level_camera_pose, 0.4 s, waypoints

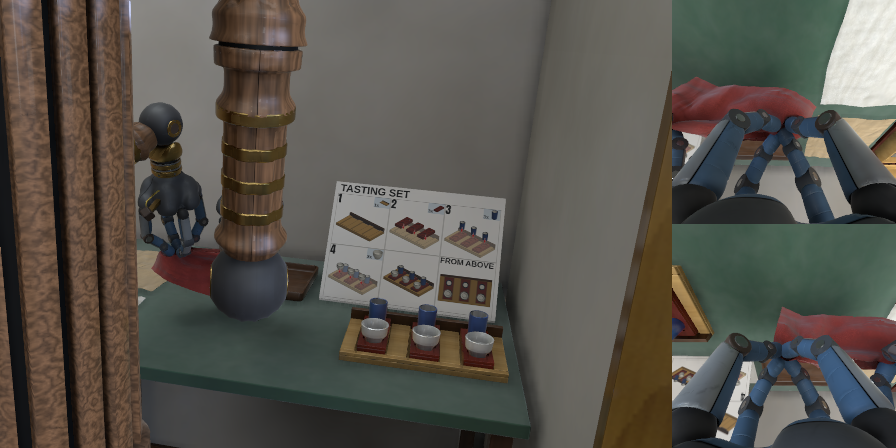R -145 457 1256, 4 97 24, -59 -17 79, 6, tips 0 -15 173, 10 -4 173, -1 11 172, -10 1 172. L -313 456 1292, 5 97 24, -80 18 -57, 13, tips 0 16 176, 19 -1 174, 1 -17 172, 0 -2 177. Base. Camera 617, 2 28 96, 100 -6 0
R464614564504597524441483579006t500500500i500500500m500500500r500500500 L422614573505597524420518443013t500500500i500500500m500500500r500500500 B500500500

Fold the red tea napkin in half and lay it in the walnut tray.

R466613573504597525441483579000t500516490i476504482m501476483r524499483 L424613582505596529421521443000t500479485i470501481m499523484r534503470
